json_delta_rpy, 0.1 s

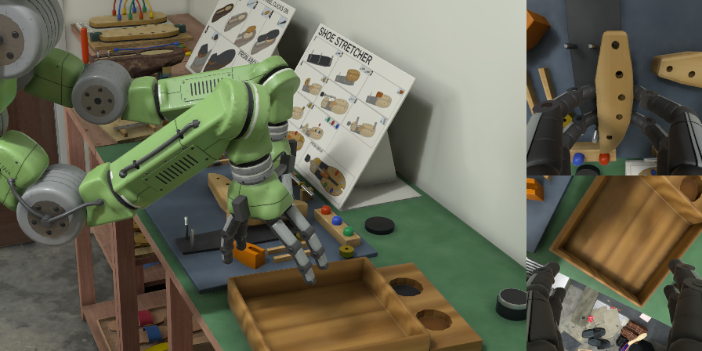R 403 -350 143, 23 -1 -97, 50 -86 12, 126, tips 18 -74 147, 18 74 147, -18 74 147, -18 -74 147. L 545 -35 49, -2 0 -100, 9 100 0, 36, tips 19 26 147, 18 -26 146, -18 -25 146, -18 25 146. Base. Camera -99 -1367 816, 39 82 -43, 91 -42 2

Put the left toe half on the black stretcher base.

{"left": {"position": {"x": 0.2, "y": -0.4, "z": -2.1}, "grip": 0.17}}
